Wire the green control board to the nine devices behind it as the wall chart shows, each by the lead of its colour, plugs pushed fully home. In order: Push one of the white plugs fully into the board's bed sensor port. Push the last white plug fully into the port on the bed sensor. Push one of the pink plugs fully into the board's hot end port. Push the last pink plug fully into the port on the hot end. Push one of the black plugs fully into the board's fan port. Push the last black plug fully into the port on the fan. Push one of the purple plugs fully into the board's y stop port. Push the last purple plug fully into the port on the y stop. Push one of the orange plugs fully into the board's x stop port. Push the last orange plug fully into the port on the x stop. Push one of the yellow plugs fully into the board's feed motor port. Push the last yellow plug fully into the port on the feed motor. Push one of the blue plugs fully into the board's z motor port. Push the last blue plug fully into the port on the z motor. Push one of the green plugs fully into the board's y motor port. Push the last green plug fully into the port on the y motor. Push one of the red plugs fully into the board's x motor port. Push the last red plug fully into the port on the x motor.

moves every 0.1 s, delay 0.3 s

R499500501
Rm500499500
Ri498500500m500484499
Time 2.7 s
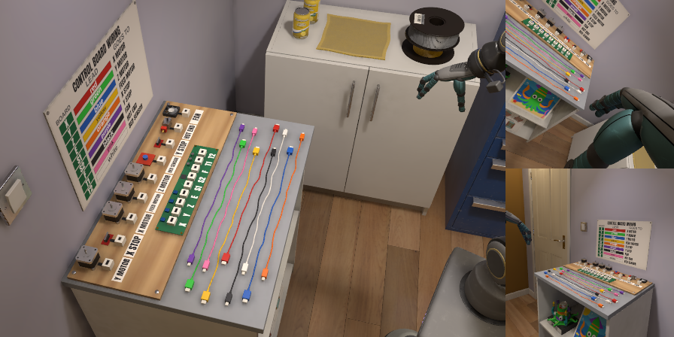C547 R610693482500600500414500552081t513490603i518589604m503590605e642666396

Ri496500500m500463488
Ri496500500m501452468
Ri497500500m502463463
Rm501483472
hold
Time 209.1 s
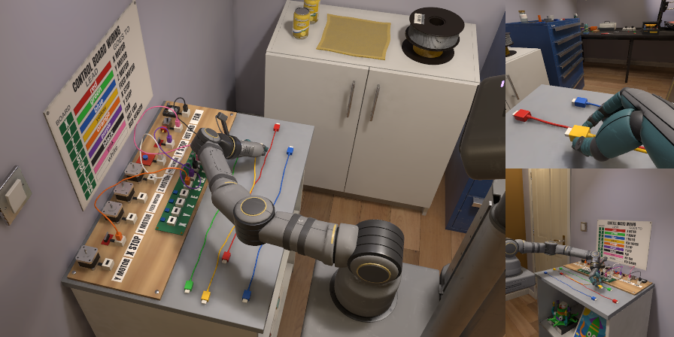C547 R505763514519572567594507466005t513528604i513553605m505537554e501719419

R510477492489516518500
R510478491489516518500
R511478491488517518500
R511478490488517518500
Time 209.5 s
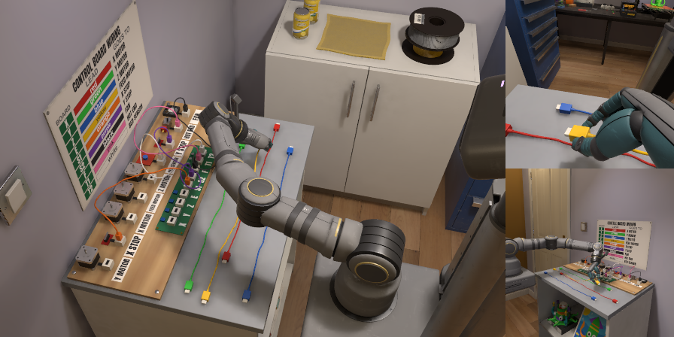C547 R508755511513584553582521447005t513528605i513553606m505537555e504709424

R510478490488516518500
R509479489488516518500t501506498i501493498
R507479488488516518500t501505498i500495498
R506480487488516518500
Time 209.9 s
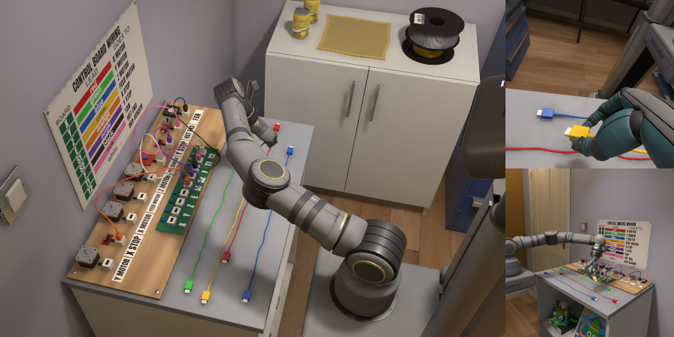C547 R511749508504591541566528430005t513528605i513553606m505537555e509701430

R503481485488516518500t501505499
R499484484488516518500e517477506
R495486483489517518500i501495499e518473504
R492489482489517518500e520470503
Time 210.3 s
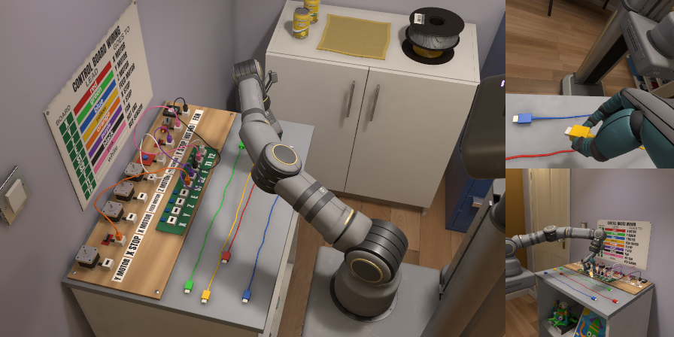C547 R512743503492595529547529417005t514528604i513553605m506537556e514694433

R489492482488516518500e520473501
R486494482488516518500e519476501
R484497483488516518500e517480501
R483498484488516518500
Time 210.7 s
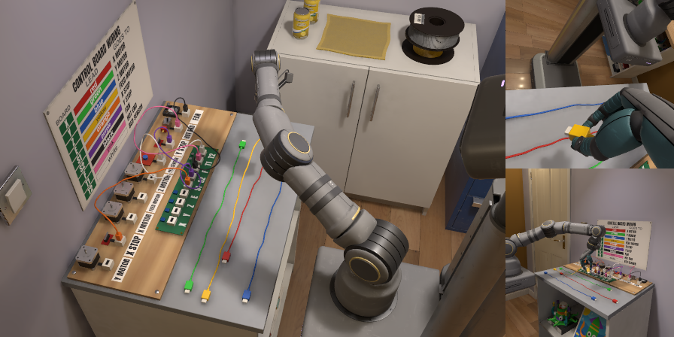C547 R510739497478595521525526407005t514528605i513554605m506537556e519686434

R483499484489516518500
R482500485489516519500e514485499
R482500485489516519500e514485499
R480500486488516518500
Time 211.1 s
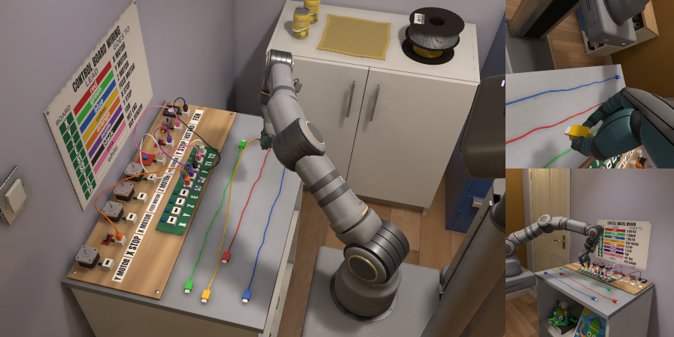C547 R504738492462592514504517402005t514528605i513554605m506537556e524680434

R474500484489514516500t500506498i501493498
R465500483491512513500t500505499i501494499
R452500480494508509500
R440500479
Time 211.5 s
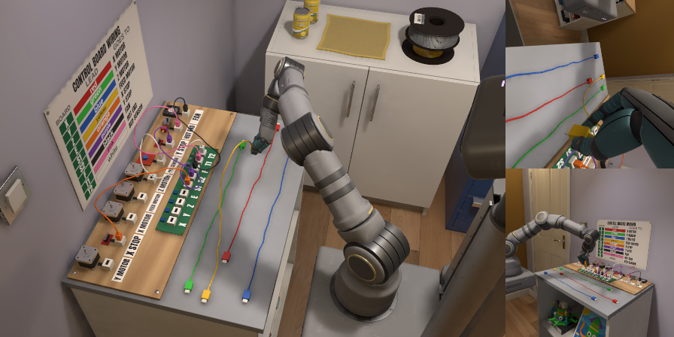C547 R499738488449585512487506401005t514528605i513553605m506537556e527676433

R431500479i500495498
R427501480
R426506481t500507498i500494498
R430514482t500508497i501493498
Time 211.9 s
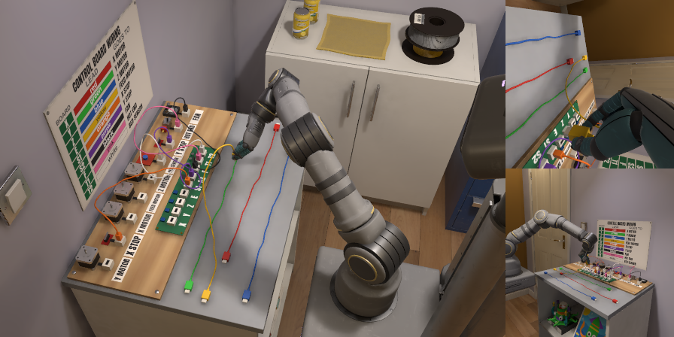C547 R481738482442581511478498402005t514527605i513553606m506537556e524675430

R444532485t500509497i501492498m500500499
R460548489t501509497i502491497m500500498
R478553494t501510497i502489497
R490549498m500500498
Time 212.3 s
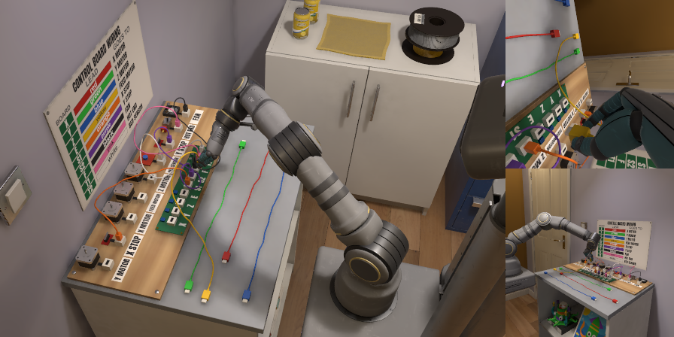C547 R461741477442581511478497402005t514528605i513553605m506537556e518681428

R497533500t500511497
Rt500507498i501492498
Rt500504499i500495499m500500501
Rm500500502
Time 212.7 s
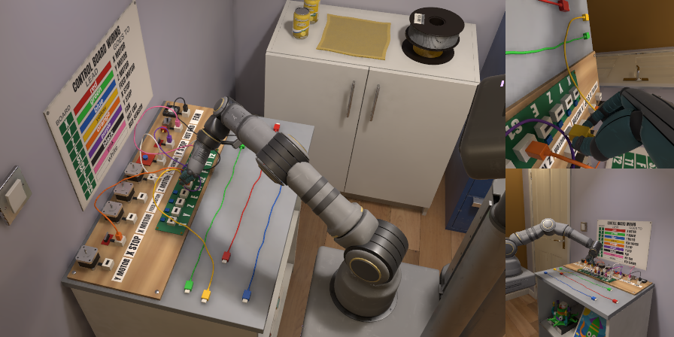C547 R453756475442580511478497402004t514528604i513553605m506537553e514689430

hold
Rm500500502
hold
hold
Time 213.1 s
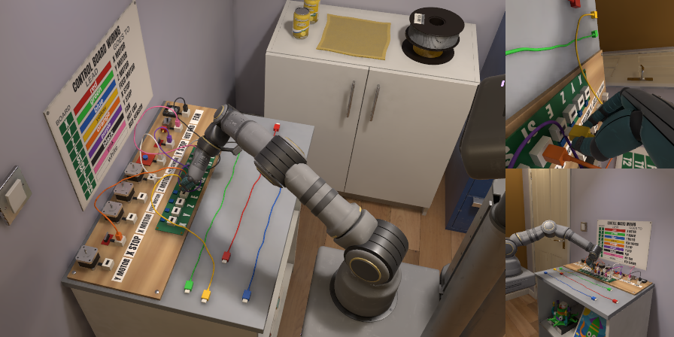C547 R453759475441580511478497402005t514528605i513553606m506537554e514690430

hold
R501502499501499502500
R501505499502499504500
R501506499501500504500t500506498i501494498
R501506500500501503500
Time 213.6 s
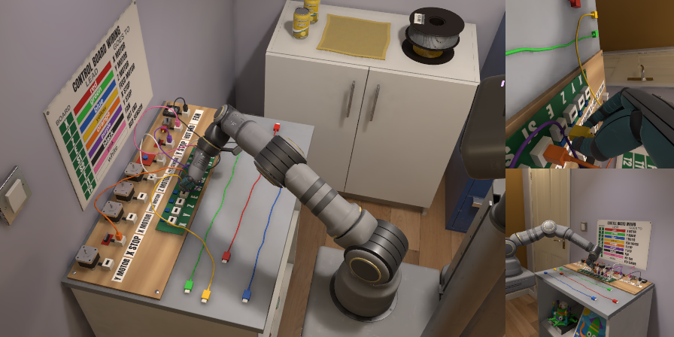C547 R453759475441580511478498402005t514528605i513553606m506537556e514690430

R501505499498506502500
R500504499498509501500
R500503500498502501500t501506499i501493498
R500502502498493500500t502507499i501492498m500500499
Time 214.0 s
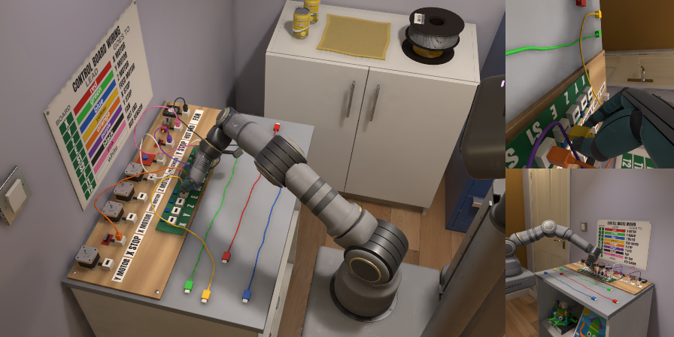C547 R454761475438578512477497403005t513528604i513553605m506537556e514689430

R500503503498493500500t502508498i501491498m500500498
R500503501498498500500t503510497i502490497
Rt503511497i502489497
R500502500499502500500t501513496i502488496m500500499
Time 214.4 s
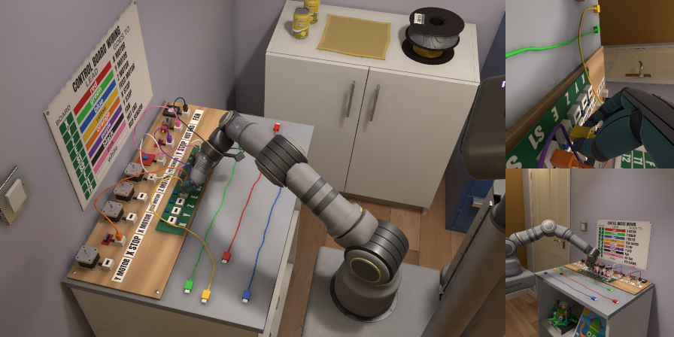C547 R454761475438577510478495403005t513528605i513553605m506537555e514691432

hold
hold
hold
R500503500499504500500
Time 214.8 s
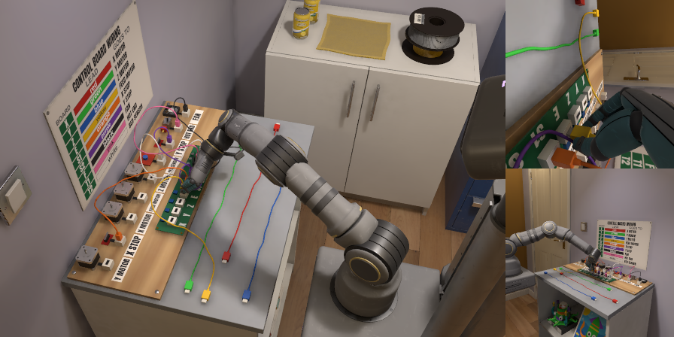C547 R454761475437577510477494403004t512529604i513553605m506537553e514691432

R500503501497507500500t502514495i502486495
R500504501497508500500
R499504501497506500500
R499504501497502500500
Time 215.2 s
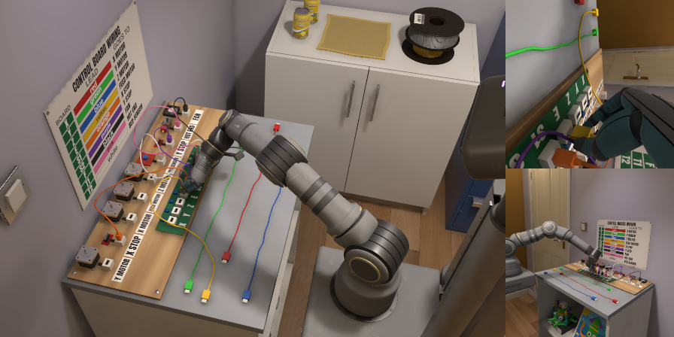C547 R454761475437577510475493403004t511529604i513553605m506537553e514690431

R500505501497498500500
R500505501498497500500
hold
hold
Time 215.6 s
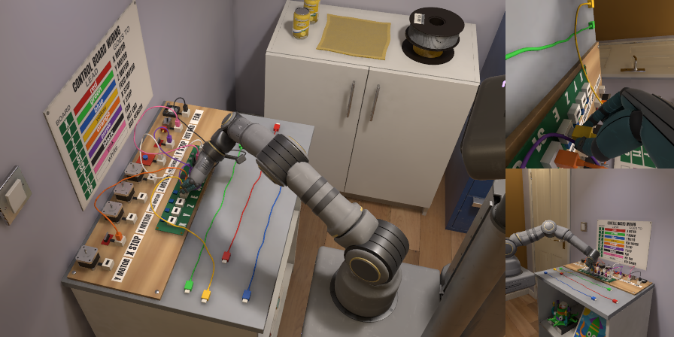C547 R454762475437577511470489405003t510530604i513554605m506537553e515690432

hold
hold
R500504501499502500500
R500504501498504500500
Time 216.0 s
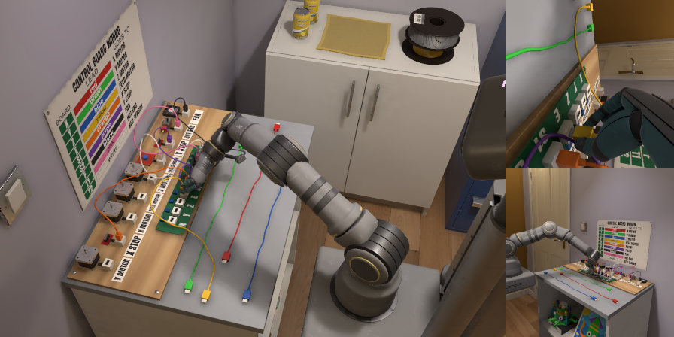C547 R454762475437577509472488405003t510530604i513554605m506537553e515691433

R500505501497505500500
hold
R500505501499501500500
R500505501499497500500
hold
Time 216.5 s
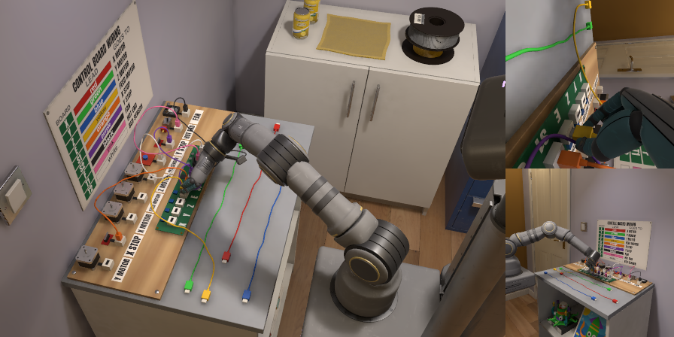C547 R454762475437577510469486406003t510530604i513554605m506537553e515691433

R500505501500497499500
hold
hold
hold
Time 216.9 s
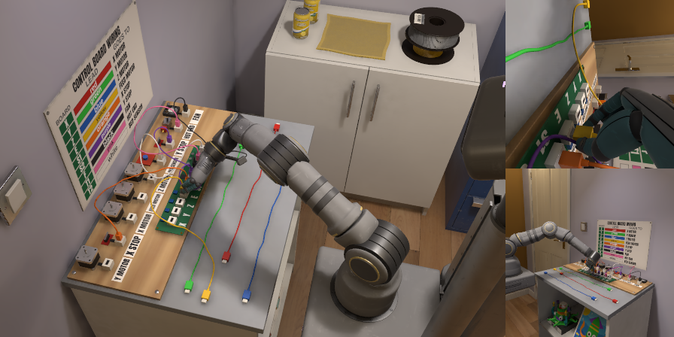C547 R454762475436577507471485406003t509530604i513554605m506537553e515692434

R499506501499501500500t505515495i503482494
R499507502497502500500t505518493i504479492
R500509502t505519493
R500509502
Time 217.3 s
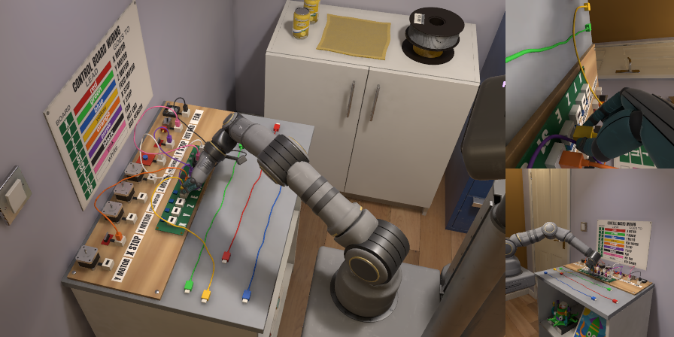C547 R454762475436577507471485405003t509530604i513554605m506537553e515692434

R499509501i502478492
hold
R499508501
hold
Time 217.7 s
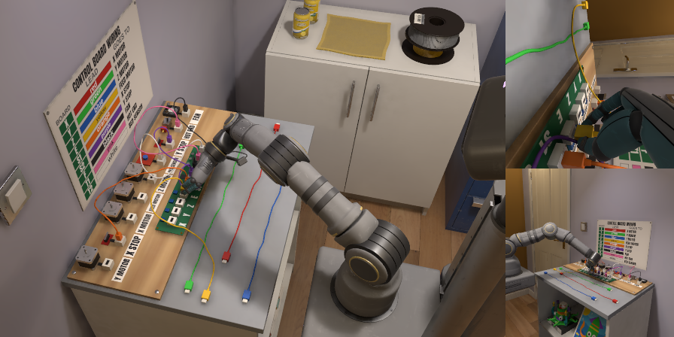C547 R454763475436576506470482406001t508533603i514555606m506537553e515693434

hold
R499508502497502500500t508519492i505474489
R499509503495504500500i505473489
hold
